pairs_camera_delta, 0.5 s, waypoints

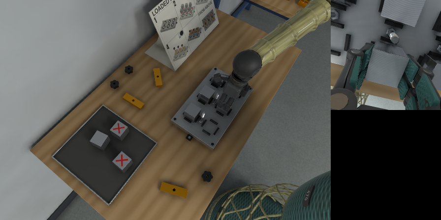R 253 -38 921, -2 47 88, 59 -70 39, 50. Base. Camera 855, 2 -47 -88

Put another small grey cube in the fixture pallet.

position x=-1 y=+1 z=+1 grip=-13 | base forward=+0 left=+0 turn_left=+0.0
